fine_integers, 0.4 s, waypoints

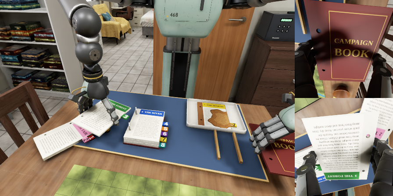R 548 -284 114, 0 -2 -100, -34 -94 2, 126, tips 0 -74 145, 23 69 146, 0 69 146, -23 69 146. L 615 293 120, 0 -4 -100, 4 100 -4, 126, tips 0 79 144, 23 -72 146, 0 -71 146, -23 -72 146. Base. Camera 1013 -24 506, -83 -15 -54, -17 99 -1
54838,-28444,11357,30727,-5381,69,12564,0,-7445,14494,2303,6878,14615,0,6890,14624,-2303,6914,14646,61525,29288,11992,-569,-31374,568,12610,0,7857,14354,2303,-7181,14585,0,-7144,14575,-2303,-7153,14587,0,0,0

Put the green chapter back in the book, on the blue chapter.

50306,-13622,10973,31210,-646,-5,11067,0,-6033,14956,2303,6105,14810,0,6023,14806,-2303,6201,14848,61516,29322,12020,-570,-31379,578,11739,0,5834,15045,2303,-6267,14868,0,-6022,14884,-2303,-6189,14870,-4,5,0
